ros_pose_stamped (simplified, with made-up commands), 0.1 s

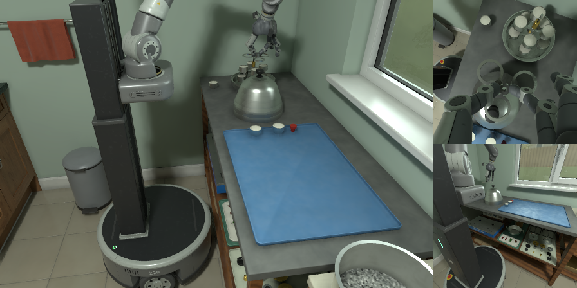R 577 224 1057, -10 33 -94, 96 26 -1, 15, tips 0 -21 175, 30 94 176, 0 17 178, -30 95 176. Base. Camera 178 -1257 1508, 11 84 -54, 99 -14 -2
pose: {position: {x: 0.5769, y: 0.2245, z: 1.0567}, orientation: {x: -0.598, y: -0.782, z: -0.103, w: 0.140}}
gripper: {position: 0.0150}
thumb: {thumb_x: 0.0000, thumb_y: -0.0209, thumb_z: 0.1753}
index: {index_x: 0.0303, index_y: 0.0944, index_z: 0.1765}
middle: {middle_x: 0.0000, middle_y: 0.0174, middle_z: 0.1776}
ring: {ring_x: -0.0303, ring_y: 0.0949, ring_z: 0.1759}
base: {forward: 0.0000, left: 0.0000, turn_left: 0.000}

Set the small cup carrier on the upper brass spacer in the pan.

pose: {position: {x: 0.5867, y: 0.2775, z: 1.0545}, orientation: {x: -0.587, y: -0.791, z: -0.106, w: 0.138}}
gripper: {position: 0.0000}
thumb: {thumb_x: 0.0000, thumb_y: -0.0099, thumb_z: 0.1714}
index: {index_x: 0.0303, index_y: 0.0940, index_z: 0.1763}
middle: {middle_x: 0.0000, middle_y: 0.0011, middle_z: 0.1715}
ring: {ring_x: -0.0303, ring_y: 0.0946, ring_z: 0.1761}
